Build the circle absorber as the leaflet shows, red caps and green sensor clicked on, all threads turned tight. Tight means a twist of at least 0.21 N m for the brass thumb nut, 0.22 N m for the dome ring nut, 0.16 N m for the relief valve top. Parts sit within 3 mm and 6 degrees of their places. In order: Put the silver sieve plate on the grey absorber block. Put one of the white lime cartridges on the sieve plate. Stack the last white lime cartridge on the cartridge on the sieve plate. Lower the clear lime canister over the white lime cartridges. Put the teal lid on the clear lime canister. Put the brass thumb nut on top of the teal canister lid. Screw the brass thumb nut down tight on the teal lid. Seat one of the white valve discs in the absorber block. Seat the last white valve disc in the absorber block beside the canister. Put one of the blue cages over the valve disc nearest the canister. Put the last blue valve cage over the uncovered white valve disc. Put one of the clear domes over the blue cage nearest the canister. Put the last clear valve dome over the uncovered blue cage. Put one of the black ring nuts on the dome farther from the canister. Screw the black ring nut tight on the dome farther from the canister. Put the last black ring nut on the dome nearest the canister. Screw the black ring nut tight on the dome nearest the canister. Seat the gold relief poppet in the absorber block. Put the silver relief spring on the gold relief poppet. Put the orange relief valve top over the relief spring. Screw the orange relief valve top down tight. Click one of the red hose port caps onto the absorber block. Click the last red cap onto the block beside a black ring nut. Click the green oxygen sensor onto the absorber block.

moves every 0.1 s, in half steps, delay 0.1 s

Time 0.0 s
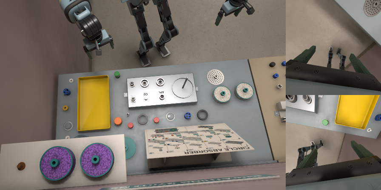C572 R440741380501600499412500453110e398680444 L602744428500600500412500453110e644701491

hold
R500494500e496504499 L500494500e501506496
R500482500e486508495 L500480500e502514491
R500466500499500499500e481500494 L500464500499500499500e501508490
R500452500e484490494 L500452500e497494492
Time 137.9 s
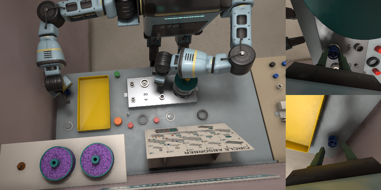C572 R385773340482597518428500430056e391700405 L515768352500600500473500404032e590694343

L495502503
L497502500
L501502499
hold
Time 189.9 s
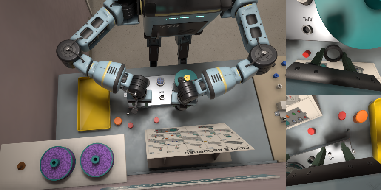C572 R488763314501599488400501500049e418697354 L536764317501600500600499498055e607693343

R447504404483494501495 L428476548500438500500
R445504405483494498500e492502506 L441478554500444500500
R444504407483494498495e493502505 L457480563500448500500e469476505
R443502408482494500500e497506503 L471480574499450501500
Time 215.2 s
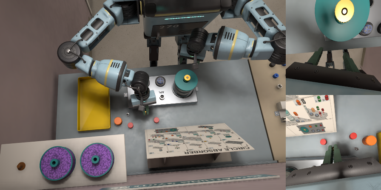C572 R498762307510590458402501478005e419701353 L552749367500600501402500521066e626680350

R571486574e553494462 L594496467499464499500e602500557
R562490566e555494463 L593500468500470497500e593502562
R551496554503498500500e551500470 L589506470501478499500e583512563
R532508534 L574516472500488500500
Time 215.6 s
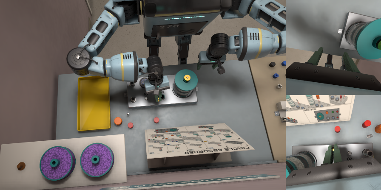C572 R513759323511590458403501475005e430700345 L573748360500600501400500494066e649681362

R514518515 L555524477
R503516503 L533526487
R500508500 L515522495
L504512498
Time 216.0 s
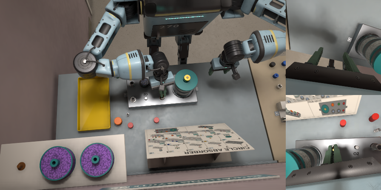C572 R517761328512590459403501475005e435702343 L586753355500600501401500488066e661686371

R500502500 L500504500
hold
hold
L500500500
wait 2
R499502499
R497504500499500501500
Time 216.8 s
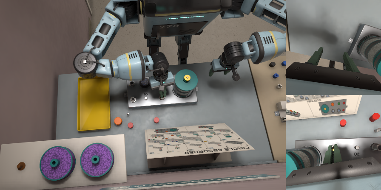C572 R517762328512591459403501475005e435702343 L586755355500600501401500489066e661686371

R497508500
R500510500
R500510500
R500508500
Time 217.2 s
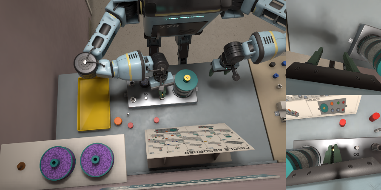C572 R517763328511590459403500475005e435703343 L586755355500600501401500488066e661686371

R500508500
R500510500
R500510500
R500510500
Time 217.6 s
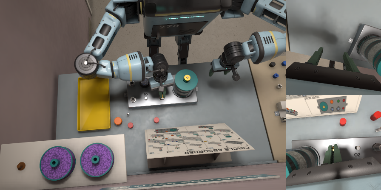C572 R517765328511590459403500475005e435705343 L586755355500600501401500488066e661686371

R500508500
hold
hold
R500500500500500500511
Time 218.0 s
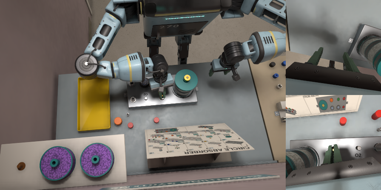C572 R517767328511590459403500475005e435706343 L586755355500600501401500488066e661686371

hold
hold
hold
R500498500
R500484500
